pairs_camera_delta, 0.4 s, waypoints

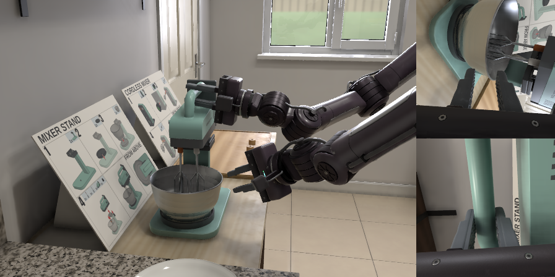R -43 -112 1044, -95 -20 23, -12 93 34, 23. L 63 94 937, -62 26 74, -34 -94 5, 27. Base. Camera 530, 0 -95 -31

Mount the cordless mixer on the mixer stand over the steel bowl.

R: position x=+0 y=+3 z=+1 rotation rx=+0.0 ry=-0.1 rz=+0.1 grip=-23 | L: position x=+0 y=+0 z=+0 | base forward=+0 left=+1 turn_left=+0.0
